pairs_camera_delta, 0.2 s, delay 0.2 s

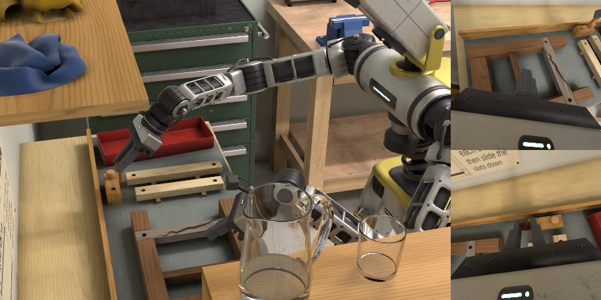R -261 34 1688, -65 73 20, -31 -50 81, 20. L -27 176 1445, -73 49 48, 20 -51 83, 0. Base. Camera 1910, 0 -85 -52

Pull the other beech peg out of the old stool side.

R: position x=-27 y=+13 z=+21 rotation rx=+0.2 ry=+0.8 rz=+0.5 grip=-20 | L: position x=+0 y=+0 z=+0 | base forward=+0 left=+0 turn_left=+0.0
